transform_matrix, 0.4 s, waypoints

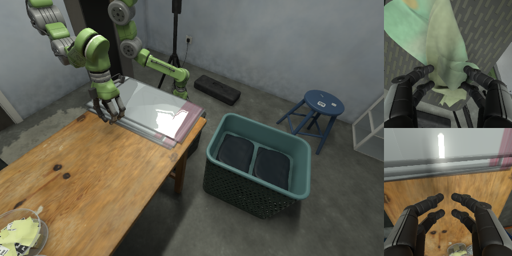R 559 31 774, 20 2 -98, 69 70 15, 14, tips 18 -15 147, 18 14 146, -18 14 146, -18 -15 147. L 175 401 425, 0 0 -100, -50 -87 0, 57, tips 18 38 147, 18 -35 147, -18 -36 147, -18 36 147. Camera 1119 123 1304, -63 26 -73, 28 96 10
right matrix: -0.692 0.694 0.198 0.559 0.711 0.703 0.018 0.031 -0.127 0.154 -0.980 0.774; gripper: 0.014; thumb: 0.018 -0.015 0.147; index: 0.018 0.014 0.146; middle: -0.018 0.014 0.146; ring: -0.018 -0.015 0.147
left matrix: 0.866 -0.500 0.002 0.175 -0.500 -0.866 0.001 0.401 0.001 -0.002 -1.000 0.425; gripper: 0.057; thumb: 0.018 0.038 0.147; index: 0.018 -0.035 0.147; middle: -0.018 -0.036 0.147; ring: -0.018 0.036 0.147

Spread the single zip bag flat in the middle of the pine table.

right matrix: -0.693 0.705 0.150 0.515 0.708 0.705 -0.039 0.124 -0.133 0.079 -0.988 0.760; thumb: 0.018 -0.015 0.146; index: 0.018 0.015 0.146; middle: -0.018 0.015 0.146; ring: -0.018 -0.015 0.146
left matrix: 0.871 -0.491 0.002 0.161 -0.491 -0.871 -0.001 0.415 0.003 0.000 -1.000 0.502; gripper: 0.051; thumb: 0.019 0.034 0.146; index: 0.018 -0.029 0.145; middle: -0.018 -0.029 0.146; ring: -0.018 0.029 0.146
